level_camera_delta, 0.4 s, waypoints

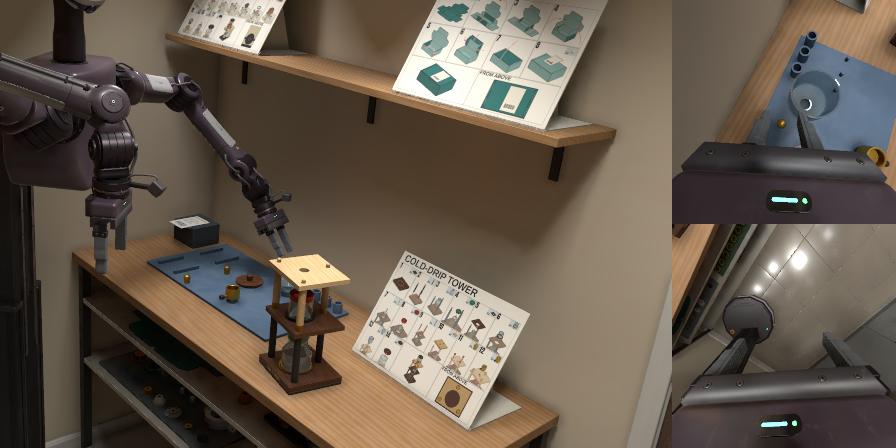R -370 581 1358, 0 100 0, -3 0 -100, 110. L -71 871 2191, 51 82 -27, -46 0 -89, 39. Base. Camera 997, 3 33 94, 100 -10 0

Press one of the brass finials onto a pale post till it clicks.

R499500499 L500515500500504500500 B500500500
